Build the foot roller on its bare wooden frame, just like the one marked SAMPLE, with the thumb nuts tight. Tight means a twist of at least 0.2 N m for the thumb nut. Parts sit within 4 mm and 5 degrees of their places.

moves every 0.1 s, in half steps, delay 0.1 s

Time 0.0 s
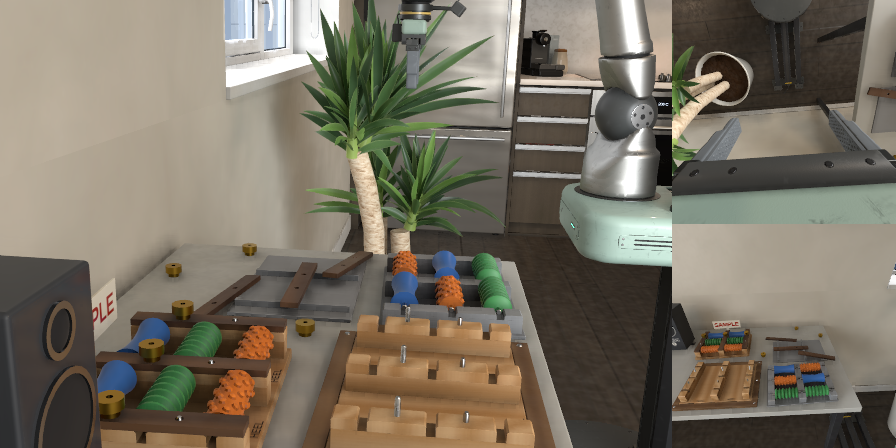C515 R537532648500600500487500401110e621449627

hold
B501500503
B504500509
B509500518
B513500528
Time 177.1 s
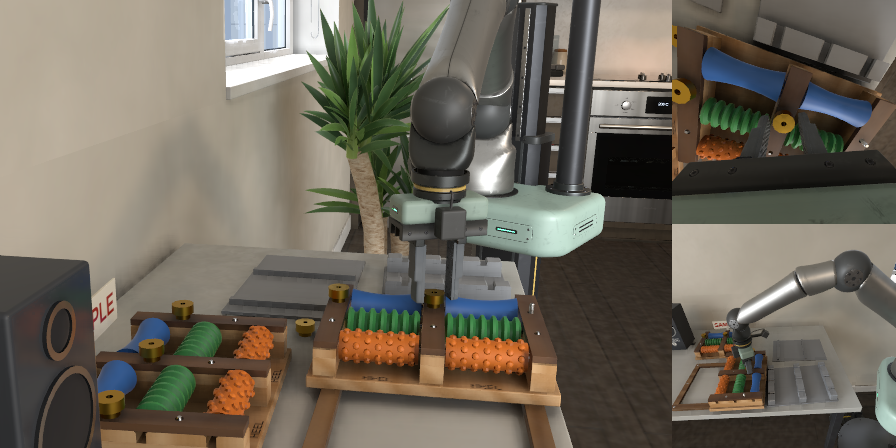C515 R528585474501600500592499538035e553487552

R500500500500398500500
R500500500500396500500
R500500500498396499500
R500500500498396499500
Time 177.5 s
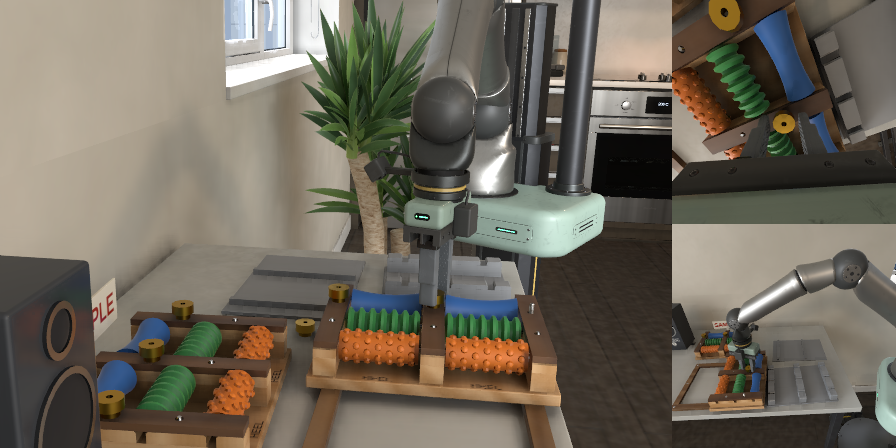C515 R528584474500600500537499593035e548487554

R500500500500396500500
R500500500500404500500
R500500500500442500500
R499500502500482500500
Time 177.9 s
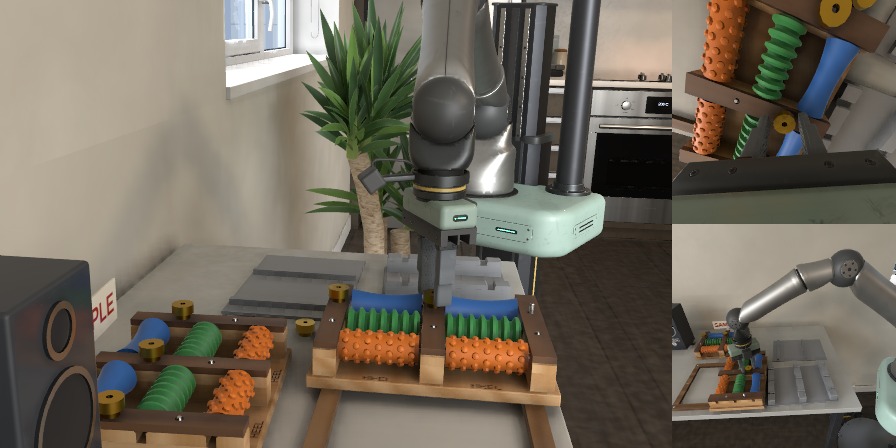C515 R529584474501600500460500592035e542488555

hold
R500500500500500500465
hold
hold
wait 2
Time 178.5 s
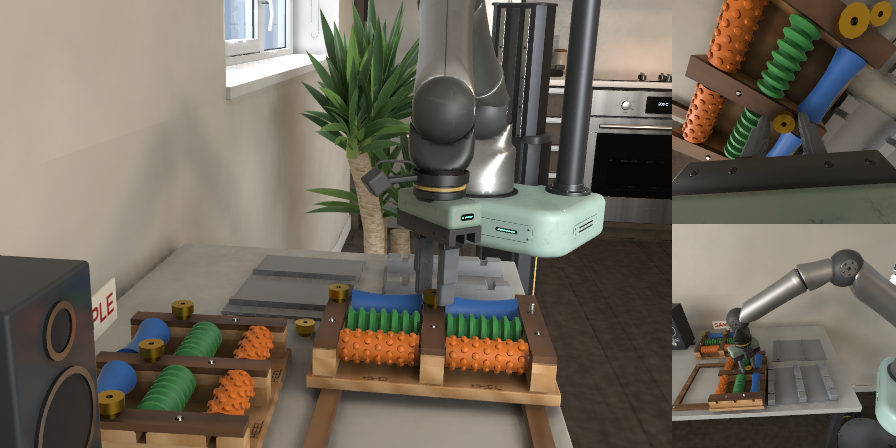C515 R528584475500600500452500588035e541488555

hold
hold
hold
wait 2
R500500500500546500500
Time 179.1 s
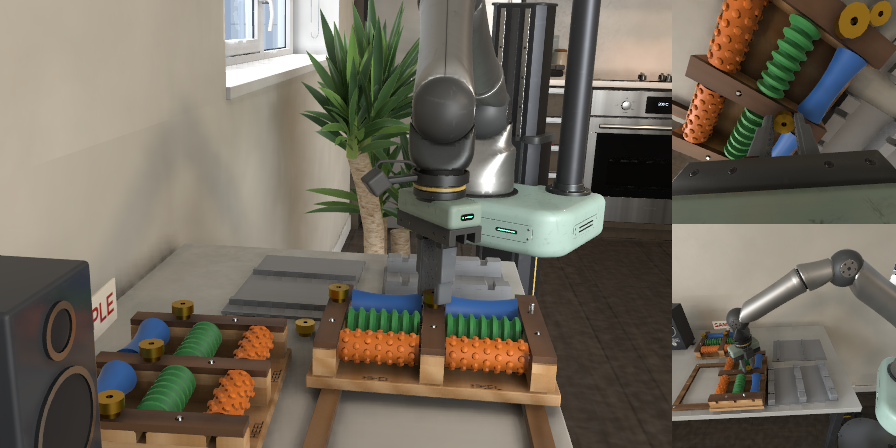C515 R528584475500600500452500588024e541488555

R500500500500594500500
R500500500500608500500
R500500500500608500500e535496492
R500500500500606500500
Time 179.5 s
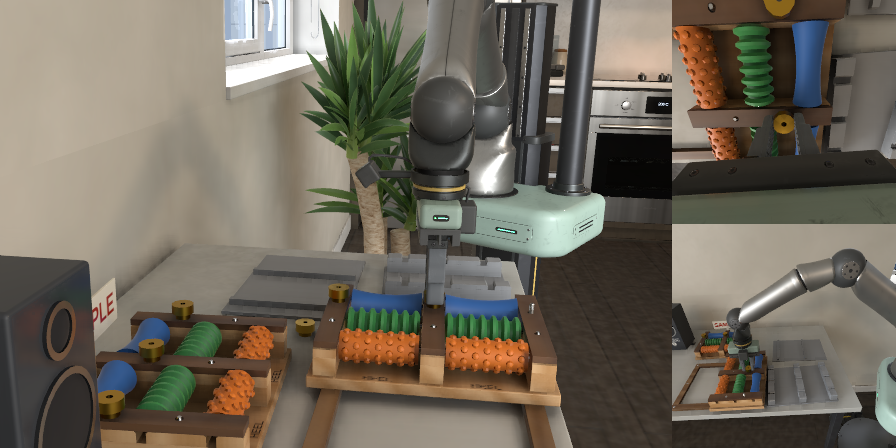C515 R528584475501600500528500596024e547487554

R500500500500606500500
R500500500500608500500
R500500500502608501500
R500500500502608501500
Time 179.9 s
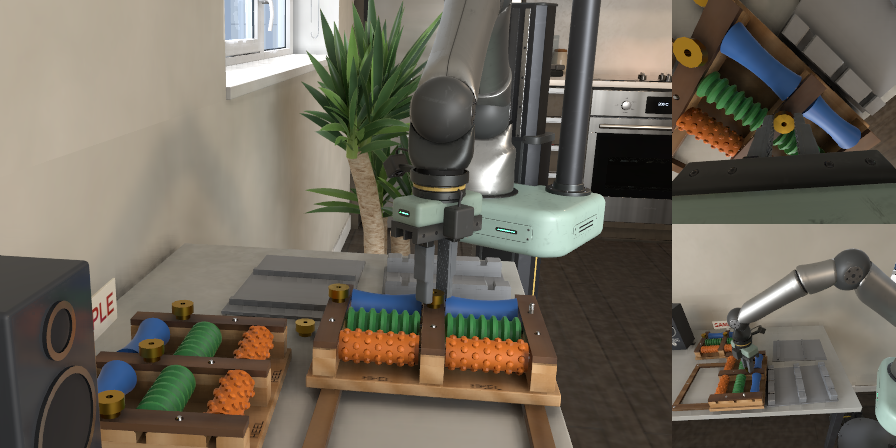C515 R528584475501600500585500553024e552487553

R500500500500608500500
R500500500500608500500
R500500500501608498500e532510488
R500500500501606498500
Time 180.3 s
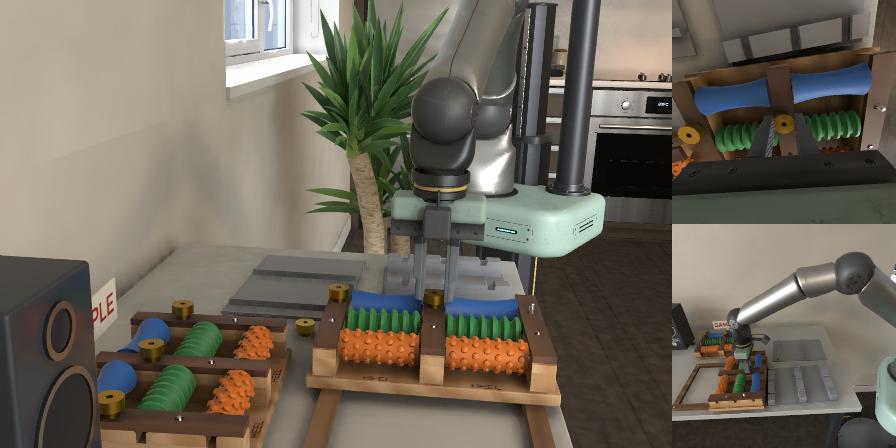C515 R528584475500600500596500472024e558487551

R500500500500606500500
R500500500500608500500
R500500500501606498500
R500500500501588498500
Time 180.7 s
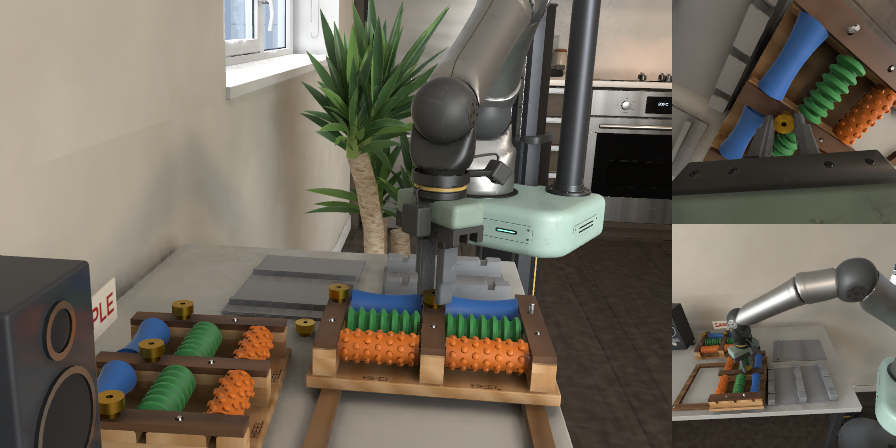C515 R528584475500600500544500410024e565489549

R500500500500570500500
R500500500500564500500
R500500500500564500500
R500500500500562500500
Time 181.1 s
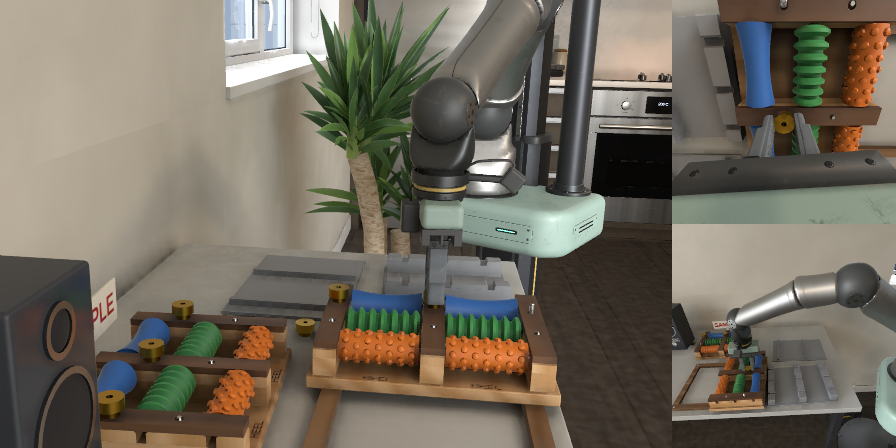C515 R528585475500600500489500401024e569491548

R500500500500562500500
R500500500500564500500e520512492
R500500500500564500500
R500500500500564500500
